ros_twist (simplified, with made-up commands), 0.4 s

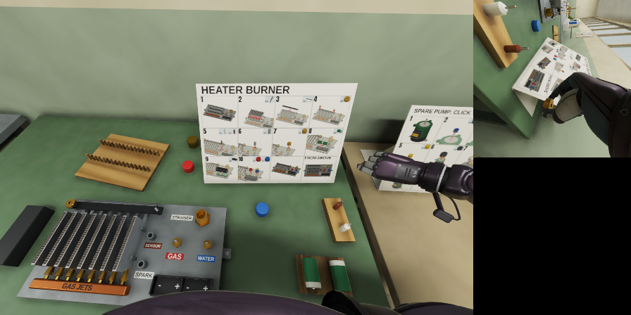R 421 -334 116, 71 6 -70, 4 99 13, 9, tips 13 24 104, 13 55 105, 5 38 53, -8 34 48, -17 32 46. Base. Camera 123 1 535, 59 4 -80, 6 -100 0

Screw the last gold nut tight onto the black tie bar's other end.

twist: {linear: {x: -0.073, y: 0.032, z: 0.021}, angular: {x: -0.26, y: 0.19, z: 0.07}}
gripper: {position: 0.000}
thumb: {thumb_x: 0.000, thumb_y: 0.000, thumb_z: 0.000}
index: {index_x: 0.000, index_y: 0.000, index_z: 0.000}
middle: {middle_x: 0.000, middle_y: 0.000, middle_z: 0.000}
ring: {ring_x: 0.000, ring_y: 0.000, ring_z: 0.000}
little: {little_x: 0.000, little_y: 0.000, little_z: 0.000}
cmd_vel: {linear: {x: 0.000, y: 0.000}, angular: {z: 0.000}}
